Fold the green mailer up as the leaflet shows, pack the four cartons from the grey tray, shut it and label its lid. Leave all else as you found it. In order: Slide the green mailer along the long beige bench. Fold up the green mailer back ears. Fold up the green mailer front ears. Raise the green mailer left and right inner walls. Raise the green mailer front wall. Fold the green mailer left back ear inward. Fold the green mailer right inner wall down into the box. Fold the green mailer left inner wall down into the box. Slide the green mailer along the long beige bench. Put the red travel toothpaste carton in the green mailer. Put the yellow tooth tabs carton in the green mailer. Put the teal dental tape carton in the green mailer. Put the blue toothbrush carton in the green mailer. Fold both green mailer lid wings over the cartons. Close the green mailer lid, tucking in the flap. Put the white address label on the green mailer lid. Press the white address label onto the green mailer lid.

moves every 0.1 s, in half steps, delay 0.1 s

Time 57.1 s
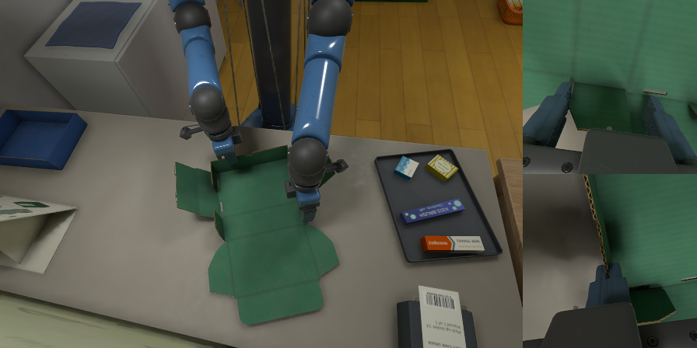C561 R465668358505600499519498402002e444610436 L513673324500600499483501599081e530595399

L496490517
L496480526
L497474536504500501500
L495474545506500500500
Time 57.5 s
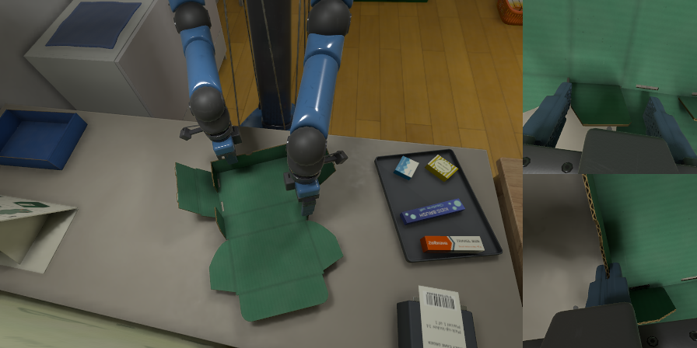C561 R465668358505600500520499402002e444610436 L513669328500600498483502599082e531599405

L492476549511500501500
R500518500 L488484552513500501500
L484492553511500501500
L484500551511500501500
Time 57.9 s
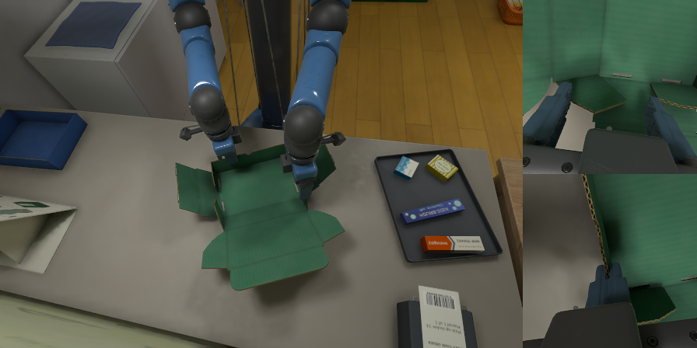C561 R465668358505600500521499402003e444610436 L511662337500600501483499599081e532604412

L485508547
L487514540509500502500
L492516535507500502500
L494520526502500501500
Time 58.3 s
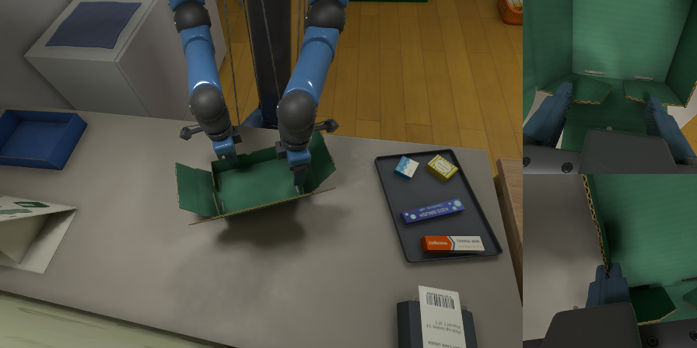C561 R465668359505600500520499402003e444610436 L508662346500600504483496598081e532608419

L496520517496500499500
L498524509
L499528502
L502524501
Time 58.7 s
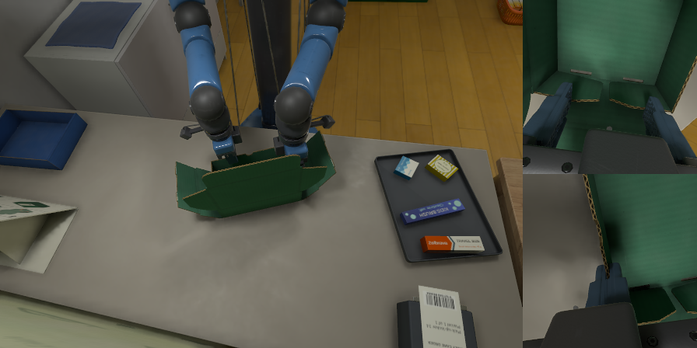C561 R465668358506600499519498402002e444610436 L508664349500600500483500599080e533610424

L502524501
hold
hold
R498514499502500501522
R498510499502498501500
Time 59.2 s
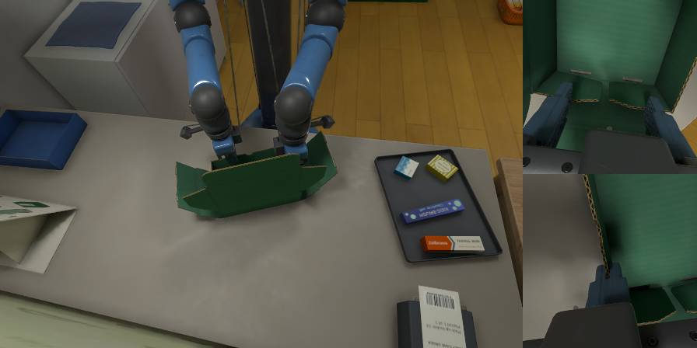C561 R465668358506600499519498402002e444610436 L508664349500600500483500599080e533610424

R498506499
R499494496
R499468494496502499500
R496448491489504497516
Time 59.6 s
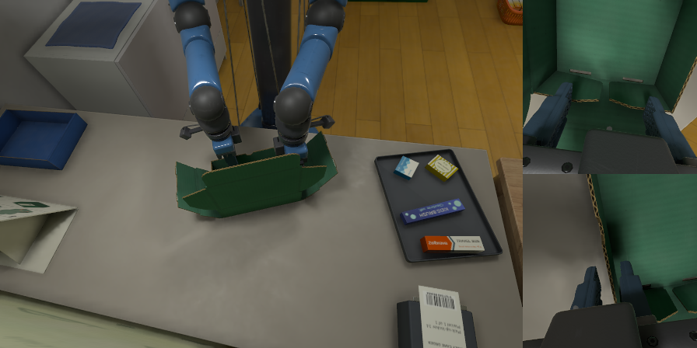C561 R464668359505600500520499402024e444610436 L508664349500600500483500599080e533610424

R485448483486516493500
R474454471490530492500
R469464467494534491500
R468470465495534489500
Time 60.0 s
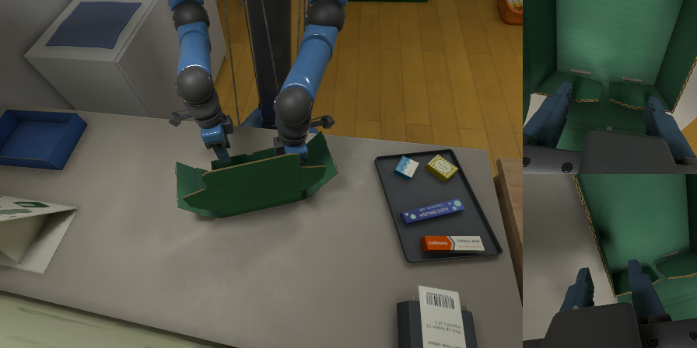C561 R461656356509599489507489401040e442611439 L508664349500600500483500599080e533610424

R467474465496536491500
R467474465496536491500
R467474465494536491500
R467476465496536491507
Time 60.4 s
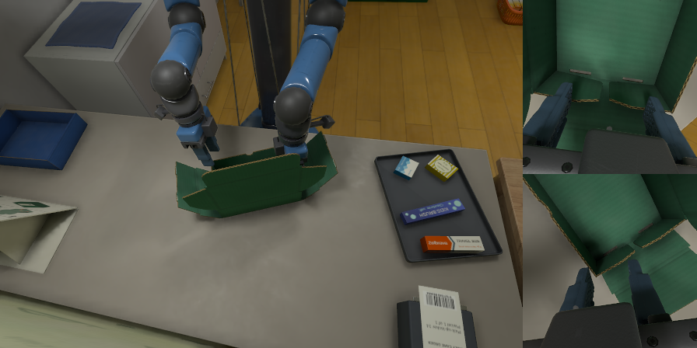C561 R454649349513598482479485403040e439610436 L508664349500600500483500599080e533610424

R465482468498536490500
R464488470500534492500
R465494474504534491500
R463498476506536490500
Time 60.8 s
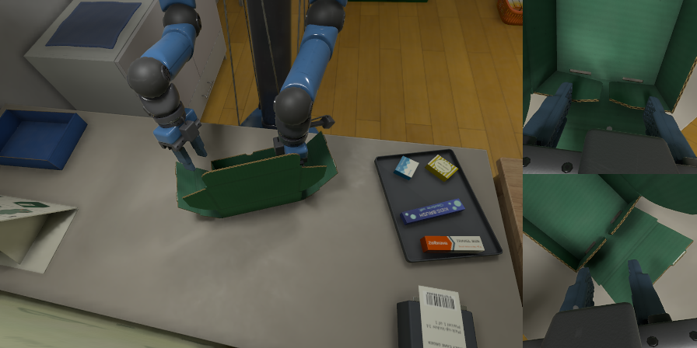C561 R446644343514596476452485413040e437609433 L508664349500600500483500599080e533610424

R464504480508534490500
R464506480510534489500
R462506481510534489500
R462506481510534489500
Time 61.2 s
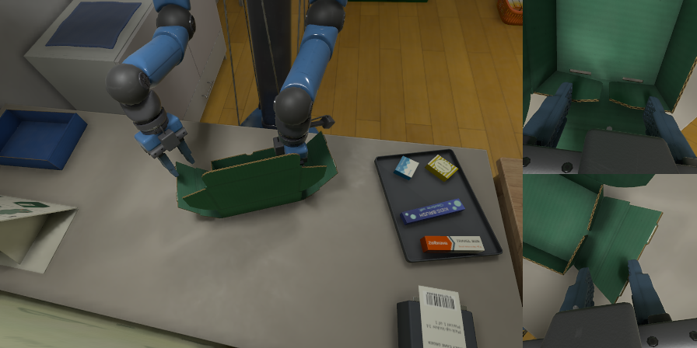C561 R438644340515596477432493427040e434607429 L508664349500600500483500599080e533610424

R464508480510534489500
R465508482510534489500
R465506482508534490500
R462508481510534489500
